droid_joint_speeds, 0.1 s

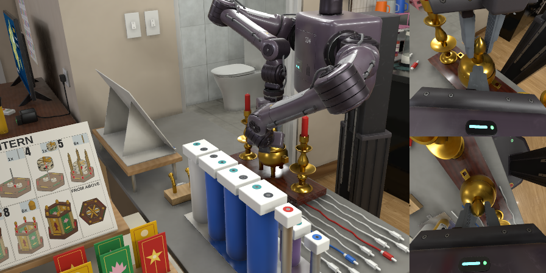R joints 111 5 -104 131 -67 7 129, 244 12 190, 0 0 -100, -100 8 0, 27. L joints 92 57 -126 124 -28 33 -144, 262 46 162, -43 -74 -52, -86 50 -1, 0. Torso joints 739. Base. Camera 665 1242 733, -13 -91 -39, -98 17 -5

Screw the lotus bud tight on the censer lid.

[0.00, 0.00, 0.00, 0.00, 0.00, 0.00, 0.00, 0.80, 0.00, 0.00, 0.00, 0.00, 0.00, 0.00, 0.00, 0.98, 0.000, 0.000, 0.000, 0.00]
